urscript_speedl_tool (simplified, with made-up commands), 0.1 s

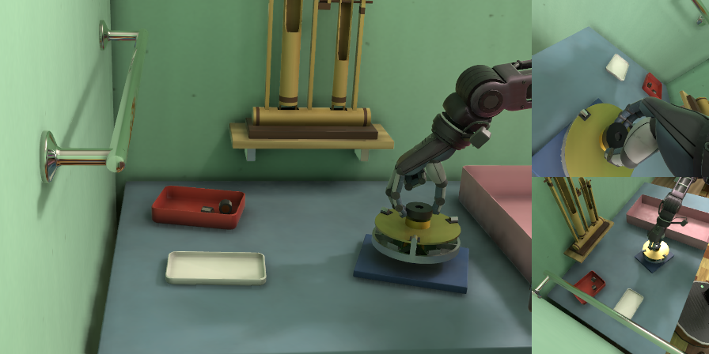R 255 472 1122, 14 99 -3, -97 14 19, 35, tips 12 15 104, 20 63 105, 5 63 105, -8 35 47, -18 35 43. Base. Camera 1373, 1 36 93, 100 -4 0

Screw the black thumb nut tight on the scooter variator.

speedl(in_tool([0.000, 0.000, 0.000, -0.01, 0.31, 2.01]), a=5)
rq_move(190)
set_thumb([0.000, 0.000, 0.000])
set_index([0.000, 0.000, 0.000])
set_middle([0.000, 0.000, 0.000])
set_ring([0.000, 0.000, 0.000])
set_little([0.000, 0.000, 0.000])
set_base([0.000, 0.000, 0.00])
